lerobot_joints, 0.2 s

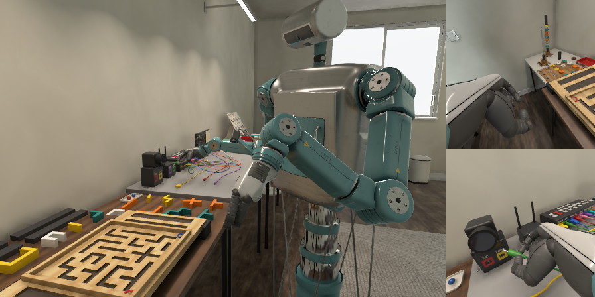R joints -23 21 52 99 33 -35 67, 301 -672 94, 79 1 -61, 0 -100 0, 0, tips 18 35 107, 19 55 109, 7 45 62. L joints 30 20 -20 116 0 -99 77, 540 238 190, 32 -27 -91, -65 -76 0, 10, tips 17 -29 106, 17 -65 108, 7 -44 74. Torso joints 351. Base. Camera 810 702 436, -48 -86 -18, -87 49 0
{"right_j1.pos": -22.7, "right_j2.pos": 21.0, "right_j3.pos": 51.7, "right_j4.pos": 99.2, "right_j5.pos": 32.7, "right_j6.pos": -34.5, "right_j7.pos": 67.5, "right_grip.pos": 0, "right_thumb_x.pos": 17.9, "right_thumb_y.pos": 34.8, "right_thumb_z.pos": 106.7, "right_index_x.pos": 18.5, "right_index_y.pos": 55.4, "right_index_z.pos": 108.8, "right_middle_x.pos": 6.6, "right_middle_y.pos": 44.8, "right_middle_z.pos": 62.4, "left_j1.pos": 30.3, "left_j2.pos": 20.3, "left_j3.pos": -19.5, "left_j4.pos": 115.8, "left_j5.pos": -0.2, "left_j6.pos": -98.5, "left_j7.pos": 77.4, "left_grip.pos": 10, "left_thumb_x.pos": 17.2, "left_thumb_y.pos": -29.4, "left_thumb_z.pos": 106.4, "left_index_x.pos": 17.5, "left_index_y.pos": -64.7, "left_index_z.pos": 108.1, "left_middle_x.pos": 6.6, "left_middle_y.pos": -43.5, "left_middle_z.pos": 74.3, "t1.pos": 350.7, "forward.pos": 0.0, "left.pos": 0.0, "turn_left.pos": 0.0}

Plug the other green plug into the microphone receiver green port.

{"right_j1.pos": -15.3, "right_j2.pos": 14.5, "right_j3.pos": 55.8, "right_j4.pos": 101.9, "right_j5.pos": 19.0, "right_j6.pos": -39.8, "right_j7.pos": 72.5, "right_grip.pos": 1, "right_thumb_x.pos": 20.2, "right_thumb_y.pos": 56.7, "right_thumb_z.pos": 92.3, "right_index_x.pos": 23.9, "right_index_y.pos": 34.4, "right_index_z.pos": 92.7, "right_middle_x.pos": 6.6, "right_middle_y.pos": 44.8, "right_middle_z.pos": 62.3, "left_j1.pos": 30.3, "left_j2.pos": 20.3, "left_j3.pos": -19.6, "left_j4.pos": 115.8, "left_j5.pos": -0.2, "left_j6.pos": -98.5, "left_j7.pos": 77.4, "left_grip.pos": 10, "left_thumb_x.pos": 17.1, "left_thumb_y.pos": -30.0, "left_thumb_z.pos": 106.0, "left_index_x.pos": 17.4, "left_index_y.pos": -64.4, "left_index_z.pos": 108.0, "left_middle_x.pos": 6.6, "left_middle_y.pos": -43.6, "left_middle_z.pos": 74.4, "t1.pos": 350.7, "forward.pos": -0.1, "left.pos": -0.1, "turn_left.pos": 0.0}
